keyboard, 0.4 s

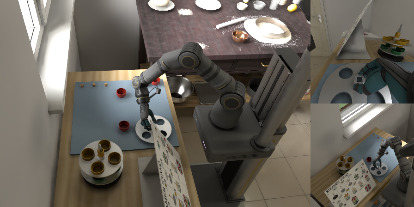R 71 1051 865, 56 80 -22, -38 0 -93, 22, tips 12 22 104, 17 56 105, 3 57 105. Base. Camera 1095, 5 72 69, 100 -8 0

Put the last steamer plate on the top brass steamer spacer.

> a39 r62 s34 i1 e12 x15
